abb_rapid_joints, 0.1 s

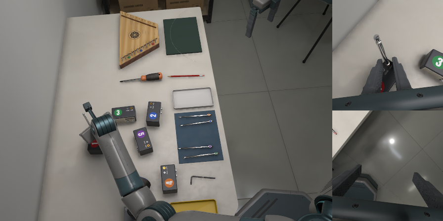R joints 98 39 -83 70 -88 103 -148, 721 -333 213, 0 0 -100, 0 -100 0, 128. L joints 63 40 -43 66 47 -73 -161, 863 468 72, 57 6 -82, 11 -99 0, 24. Torso joints 628. Camera 228 550 1126, 41 -30 -86, -64 -77 -4
T_ROB_R: MoveAbsJ [97.8,38.5,-82.8,70.3,-88.4,103.3,-147.6], vmax, fine, tool0;
T_ROB_R: g_MoveTo 128.0;
T_ROB_L: MoveAbsJ [63.1,40.1,-42.8,66.4,47.1,-73.1,-160.6], vmax, fine, tool0;
T_ROB_L: g_MoveTo 23.6;
Set_torso [628.2];

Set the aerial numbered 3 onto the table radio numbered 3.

T_ROB_L: MoveAbsJ [62.5,41.3,-42.5,69.2,47.3,-74.2,-159.4], vmax, fine, tool0;
